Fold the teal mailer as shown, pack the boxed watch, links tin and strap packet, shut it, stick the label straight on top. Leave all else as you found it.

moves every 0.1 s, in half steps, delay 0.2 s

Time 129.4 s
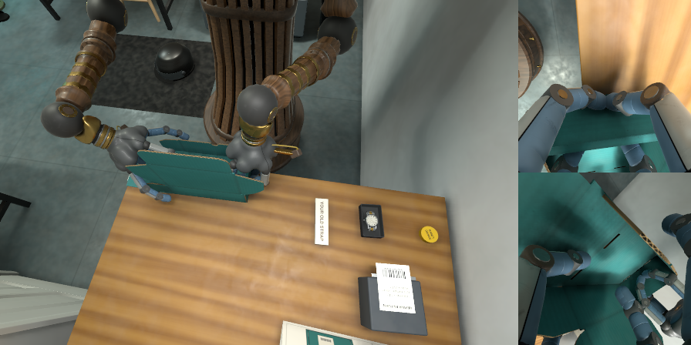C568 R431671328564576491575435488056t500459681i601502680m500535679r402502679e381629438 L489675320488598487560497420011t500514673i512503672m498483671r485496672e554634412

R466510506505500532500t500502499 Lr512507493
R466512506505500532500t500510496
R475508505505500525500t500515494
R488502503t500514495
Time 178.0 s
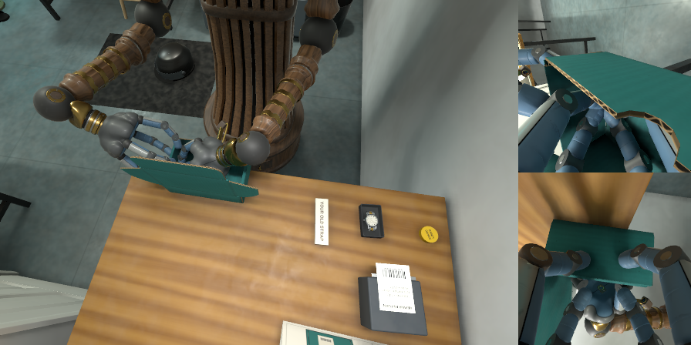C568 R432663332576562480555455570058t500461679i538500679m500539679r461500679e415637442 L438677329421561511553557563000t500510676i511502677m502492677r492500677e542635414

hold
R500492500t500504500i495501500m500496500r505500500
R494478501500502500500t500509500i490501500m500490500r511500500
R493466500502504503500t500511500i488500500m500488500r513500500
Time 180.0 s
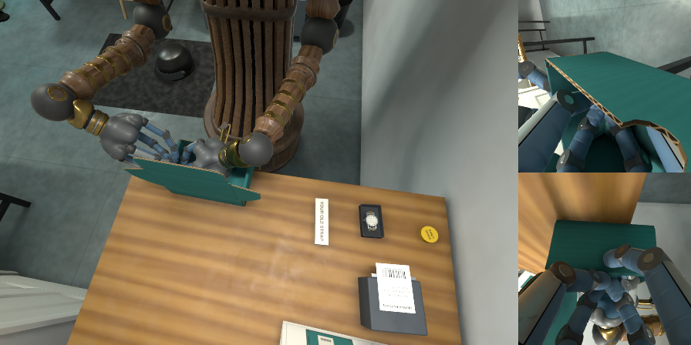C568 R434661328569570483562454563000t500497670i526486679m501512677r487502677e415636437 L440677328422561511553557563000t500510677i510503677m502492677r491500677e542635413

R504510511
R491506512
R479498512
R474486508
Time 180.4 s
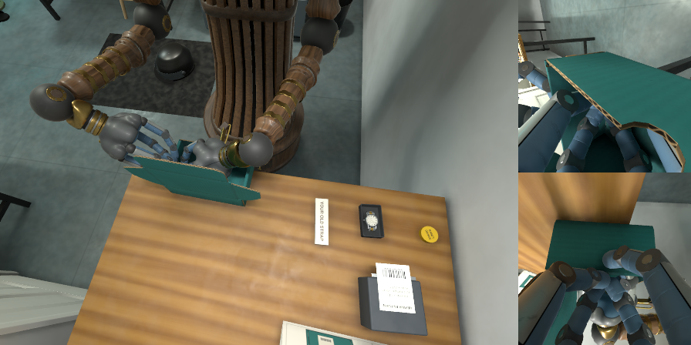C568 R434661329570570484561453564000t500496671i523487679m501512677r487502677e415636437 L440677328421561512553557563000t500510677i510502677m502492677r491500677e542635413

R477472504
R494464501t500498501m499498499r506500497
R515466498t500500501i495501498m500497499r507500497
R535482493t500496504i500501503m500503503r500500501
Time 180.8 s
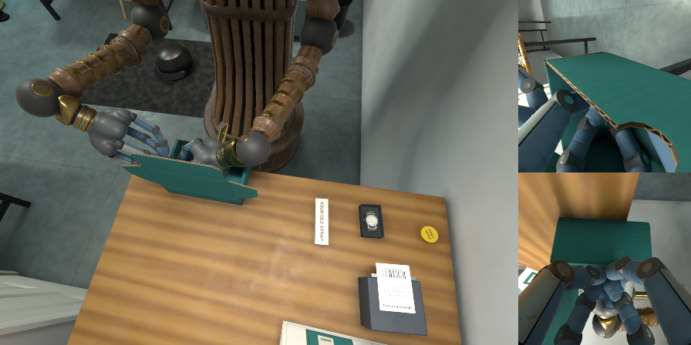C568 R429656330571568484561452563001t500490675i515499676m500511676r486500678e414636436 L438677329421560512553557563000t500510676i511502677m502492677r491499677e542636413

R543500494
R529506497i499501502
Ri498500500
hold
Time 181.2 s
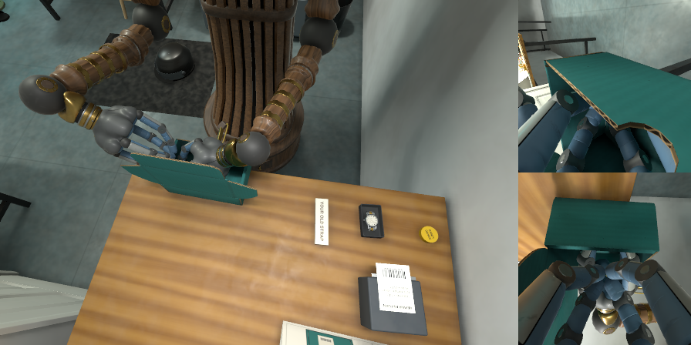C568 R436654329571569484560452564006t500487679i516500679m501513678r486500679e415635435 L438677329421560512553557563000t500510676i511502678m502492677r491499677e542635413

hold
hold
hold
L501498502500500500500
hold
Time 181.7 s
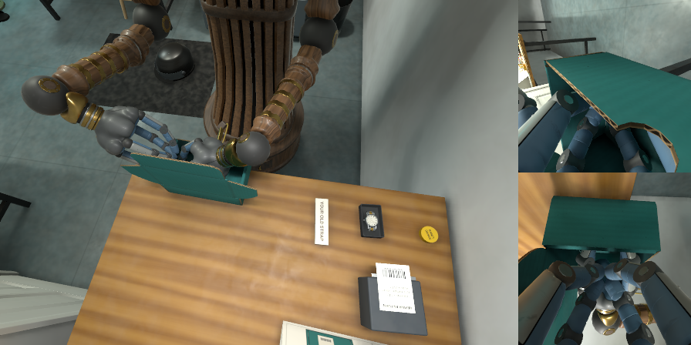C568 R436654329571568484560452564007t500487679i514500679m500513679r486500679e415636436 L438677329421560512553557563000t500510676i511502678m502492677r491499677e542635413

hold
L499500503
hold
R491496505 Lt500485490i474498482m498525482r525500482
R471492510 Lt500490494i482498489m498518489r517500489
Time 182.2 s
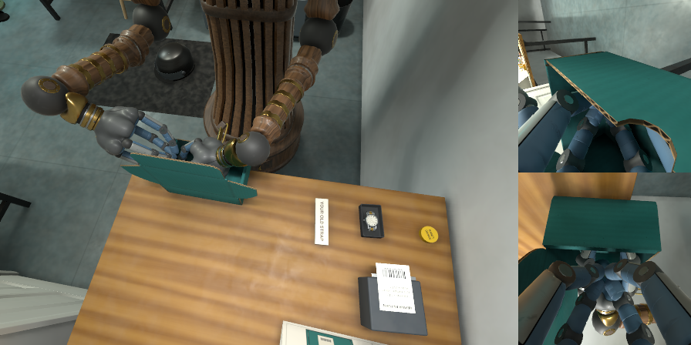C568 R436654329571568484560452563007t500487679i514500679m500513679r486500679e415636436 L438677328421560512553557563000t500510677i511502678m502492677r491500678e542636413

Lt500492496i484498491m498515491r515500491
R512502500497500499500 Lt500489494i480498488m498519488r519500488
R530506496 Lt500487492i476498485m498523485r523500485
R521502500500500500500 Lt500484490i473498482m498526482r526500482
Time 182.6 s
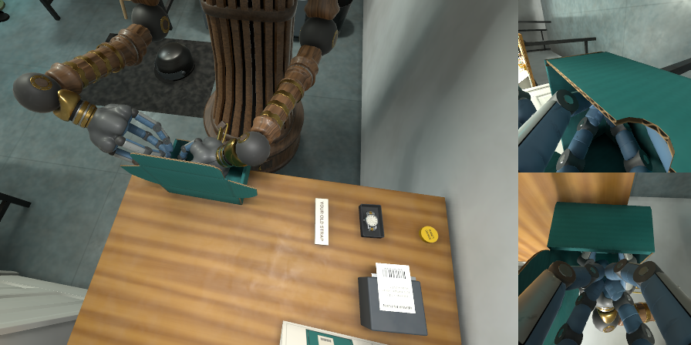C568 R432653330571568484561452563007t500487679i514500679m500513679r486500679e414636436 L438677328421560512553557563000t500511677i511502678m502491678r491500678e542635413

Lt500482488i470498479m498529479r529500479
Lt500480486i467498476m498532476r532500476
Lt500479485i466498474m498534474r533501474
hold
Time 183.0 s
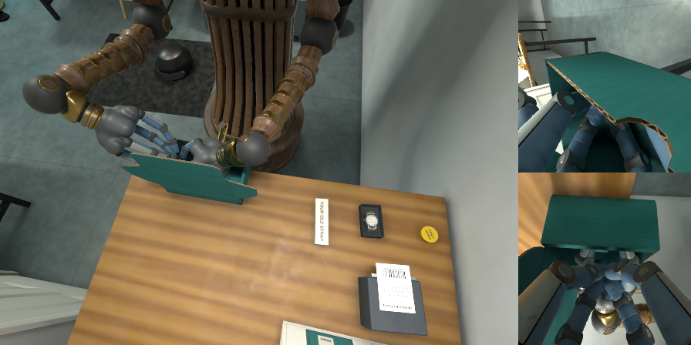C568 R436654329571568484560452564007t500487679i514500679m500513679r486500679e415636436 L438677328421560512553557563000t500510677i511502678m502491678r491499678e542635413

Lt500482487i469498477m498530477r530501477
Lt500479485i466498474m498533474r533500474
Lt500484490i473498481m498527481r526500481
Lt500490494i481498488m498519488r519501488
Lt500491494i482498489m498517489r517501489
Lt500488492i478498486m498521486r521501486
R501500502 Lt500484490i473498482m498526482r526500482
R504514502500502500500 Lt500482489i470498479m498529479r529500479
R507530505500504500500 Lt500480487i467498476m498532476r532500476
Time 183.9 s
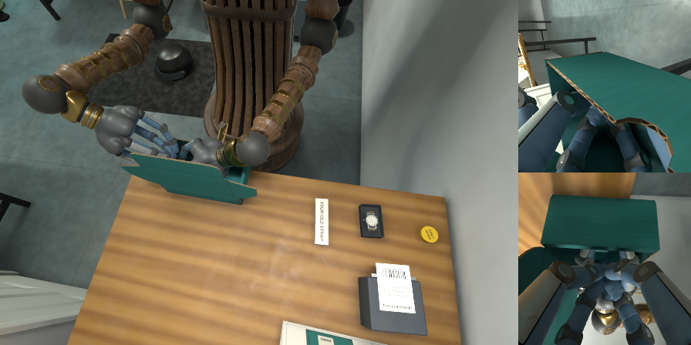C568 R436654329571568483560452564007t500487679i514500679m500513679r486500679e415636436 L438677328421560512553557563000t500510677i511502678m502491678r491500678e542635413

R507530505 Lt500479485i466498474m498533474r533501474
R505520501
R504518500 Lt500482487i469498477m498531477r530501477
R507522500 Lt500485490i474498482m498526482r525501482
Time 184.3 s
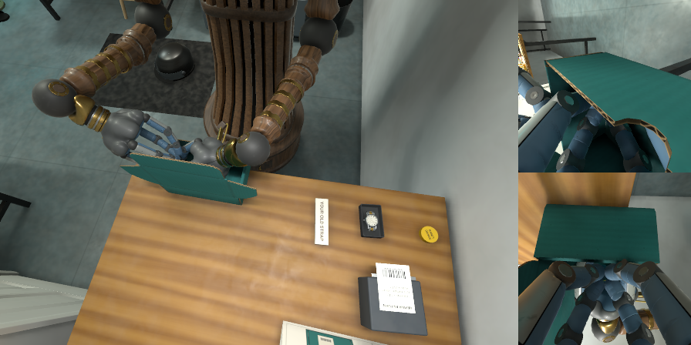C568 R437658329571568482561452563007t500487679i513501678m500514679r486500679e416637439 L438677329421560512553557563000t500510677i511502678m502492678r491499678e542635413

R509526499i506496503 Lt500483488i471498479m498529479r529501479
R510530501t500498501i508494504 Lt500480487i467498476m498532476r532501476
R510530501t500496501i511494505 Lt500485490i474498482m498525482r525501482
Rt500495502i514493507 Lt500491494i482498489m498517489r517501489
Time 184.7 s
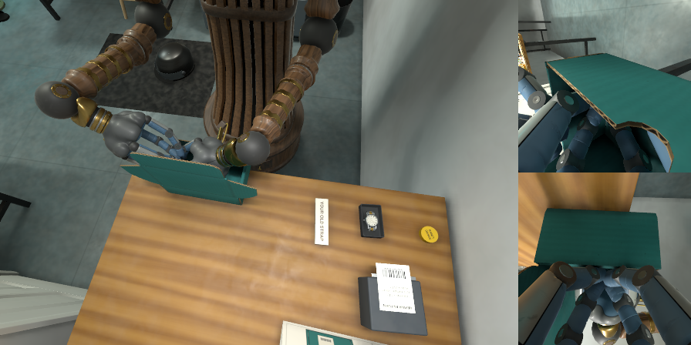C568 R437660329571568482562452563008t500489678i506505675m498517680r486500679e416636439 L438677329421560512553557563000t500510677i511502678m502491678r491499678e542635413

Rt500494503i517492508m502496498 Lt500492495i484498490m498516490r515501490
Rt500493504i519491509 Lt500490494i482498489m498518489r517501489
Rt500492504i521490509 Lt500488493i478498486m498521486r521501486
Rt500491504i523489509 Lt500485491i475498483m498525483r524501483
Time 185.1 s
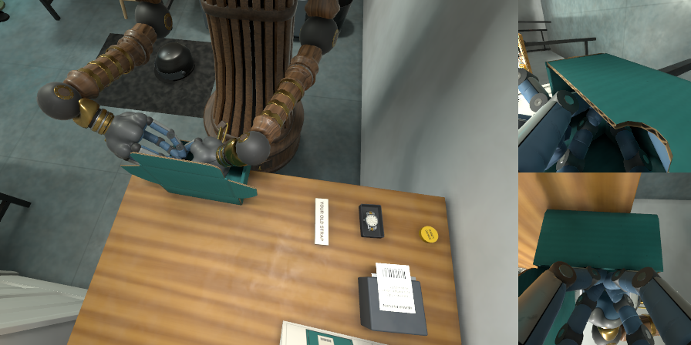C568 R438661329570569482562453563008t500491677i504506674m497519681r486501679e416636438 L438677329421560512553557563000t500510677i511502678m502491678r491499678e542635413

R505522504t500490505i525488510 Lt500482488i470498478m498529478r529501479
R503512505t500489505i527487511 Lt500480486i467498475m498532475r532501475
R500500504t500489505i528486511 Lt500479485i466498474m498534474r533501474
R498488504t500491504i529485511
R492478507i528487510
R489468509t500504499
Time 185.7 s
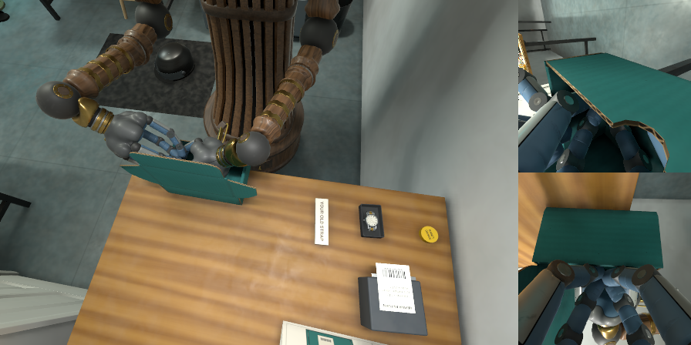C568 R438660329570569483562452562013t500483680i508502676m498516680r486500679e416636438 L438677329421560512553557563000t500510677i511502678m502492678r491499678e542635413

R488464507t500507497i516494505m501499500
R493474504i507494502
Ri498497500 Lt500484490i472498481m498527481r526501481
Ri485508495 Lt500490494i480498488m498519488r518501488
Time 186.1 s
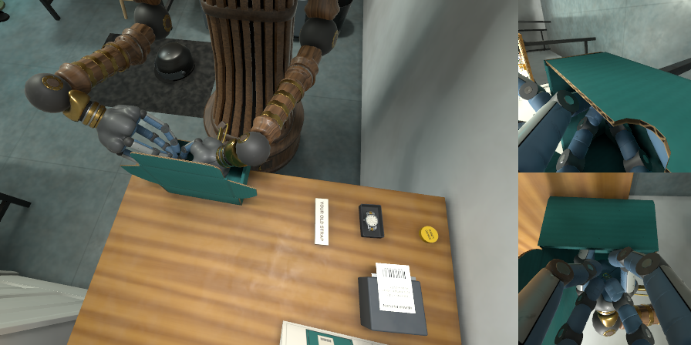C568 R436653330571568482562452562012t500483681i532490685m499514679r486500679e415636438 L438677328421560511553557563000t500510677i511502678m502492678r491499678e542636413

Ri482512494 Lt500492496i484498491m498516491r515501491
R498498501t500498500i488510494m500503500r497500500 L503498501i484498490m498516490
R490494503t500492500i500505497m500508500r492500500 L514488496498504492500t500496497i489498493m498510493r510501494
R481490507t500487500i510501498m500514500r486500500 L526476489497506483500t500503499i500498497m498498498r499501498
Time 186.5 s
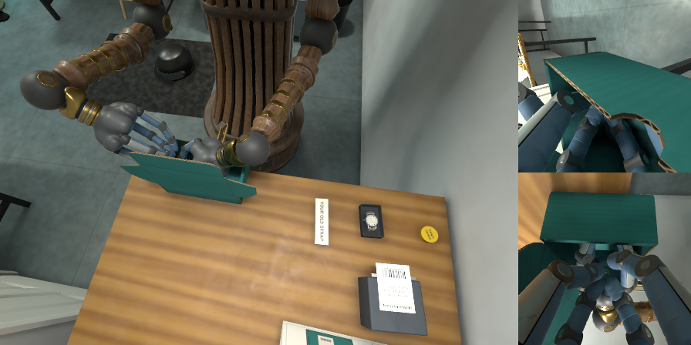C568 R436652330571568482562452563009t500486679i522495682m500514679r486500679e415636437 L438677328421560512553557563000t500510677i511502679m502491678r491499678e542636413

R474490508t500483500i516501500m500517500r482500501 L532478488495506475500t500508501i507498500m498490500r491500500
R473490506t500482500i518500500m500519500r481500501 L535486489494504469500t500508502i508498501m498490501r491500501
R473488506t500485500i516500500m500517500r484500500 L534492492493500465500i506499501
R472488507i511500500 L534492492492500463500r496500501
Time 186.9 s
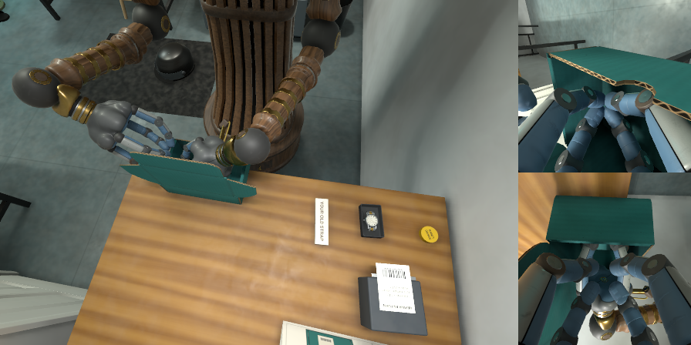C568 R432651330571568482561452563032t500473679i526500678m500525679r475500678e414636437 L443674327429569512561552560006t500514677i514501678m501488677r488500678e543634410

R469488506500498500500r494500500 L531494494492500463500t500501500
R466488501501498497500 L530494492489498465500
R461490497500498493500 L524496490484498468500
R458492495500500488500 L517498490478496471500
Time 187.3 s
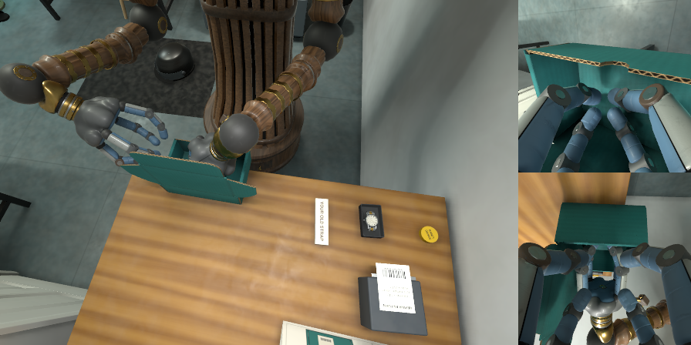C568 R426648331571568482561452563063t500459679i541500679m500541679r459500678e412635435 L452673324450586508573537558020t500520679i519500679m500480679r481500679e543632404

R455494489499500487500e468488477 L507498489474496476500
R453494486499500487500e456486477 L502498487470494480500
R451496487500500484500e456486477 L500500488467494482500
R453496486500500484500e458484476 L499502491467494482500
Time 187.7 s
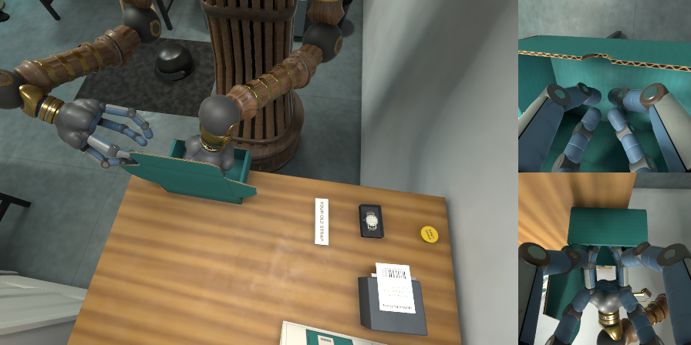C568 R417646330577562483557447563064t500458679i542500679m500542679r458500679e408633431 L456673321470595493578529555020t500520679i520500679m500480679r480500679e542632403

R456496488501500486500e459484477 L500502488467494482500
R461496488500500488500e463484480 L499502487468494484500
R469496490498500489500e469486483 L498502480467496487500
R475496489499500491500e472486484 L496500477470496492500
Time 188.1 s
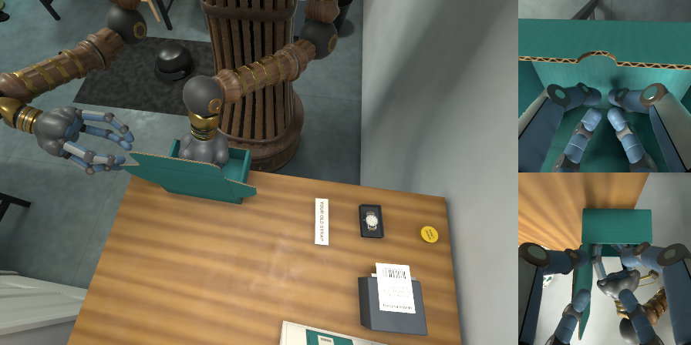C568 R406646326584552484550441563064t500458679i542500679m500542679r458500679e399630426 L457673317483594469580531551020t500520679i520500679m500480679r480500679e540634410

R484498477e471482478 L495500468482498497500
R492498458e469476470 L496500461e507484457
R495498440e468468456 L496500456497500499500e507480445
R493500432 L494500457e504480447
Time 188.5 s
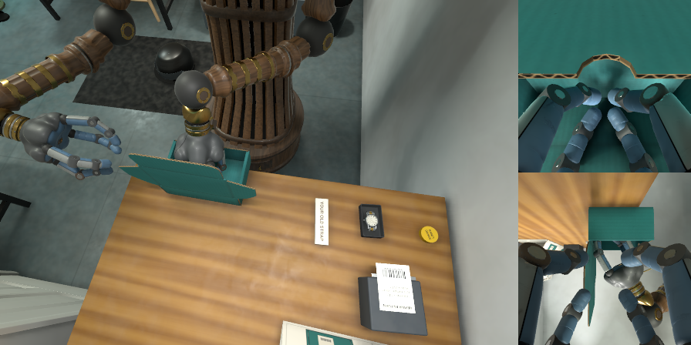C568 R400645323587547484545437563064t500458679i542500679m500542679r458500679e392627422 L456673311491587451581535547020t500520679i520500679m500480679r480500679e539635412

R494498430 L494498457
R494496430498500501500 L495498459501498502500
R494496439 L495498459
R496496454 L494496462
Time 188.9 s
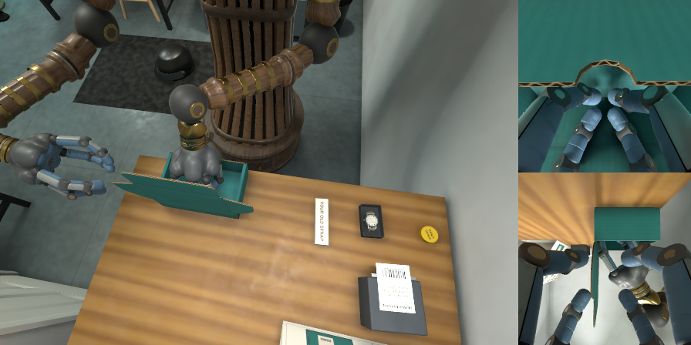C568 R398645308587547485545437563064t500458679i542500679m500542679r458500679e386619411 L454673301492586450581535547020t500520679i520500679m500480679r480500679e540631401

R499496475 L498496476
L501498495
hold
hold
